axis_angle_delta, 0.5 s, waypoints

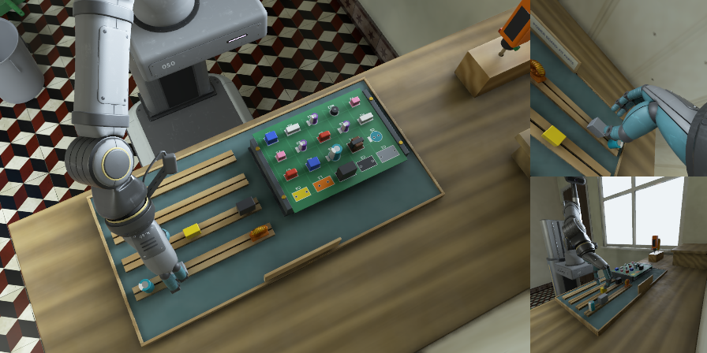R 586 -184 94, 0 0 -100, 100 1 0, 27, tips 12 20 104, 20 59 105, 5 59 105. Base. Camera 778 -122 796, -34 17 -92, 44 90 1

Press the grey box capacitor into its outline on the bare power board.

position: 0.1 -0.5 -0.9; rotation: -0.57 -0.78 -0.26 0.2; thumb: 0.0 0.0 0.0; index: 0.0 0.0 0.0; middle: 0.0 -0.1 0.0
base: 0.0 0.0 0.0
